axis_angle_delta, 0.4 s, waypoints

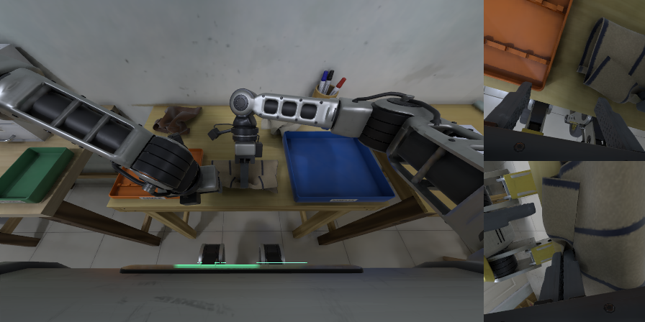R 311 -7 36, -63 1 -78, 78 -1 -63, 2. L 282 103 49, 22 -2 -97, 11 -99 5, 80. Base. Head 0 56. Camera 111 0 443, 56 0 -83, 0 -100 0

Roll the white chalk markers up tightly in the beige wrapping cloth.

right position: 0.0 0.0 0.0; gripper: 0.0
left position: 1.4 1.7 0.7; rotation: -0.37 0.40 0.84 15.3
base: 0.0 0.0 0.0
head: -0.1 -0.1
